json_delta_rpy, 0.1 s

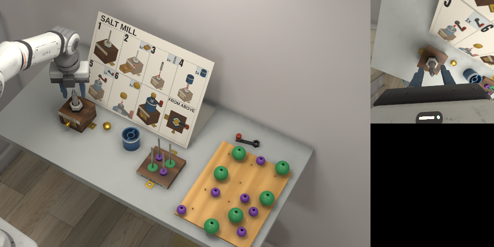R 565 92 127, 0 0 -100, 59 -81 0, 43. Base. Camera -265 -847 1563, 51 33 -79, 56 -83 2

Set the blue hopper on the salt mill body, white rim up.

{"arm": {"position": {"x": 2.1, "y": -10.4, "z": 13.7}, "rotation": {"roll": 0.0, "pitch": 0.0, "yaw": 2.1}, "grip": 0.71}}
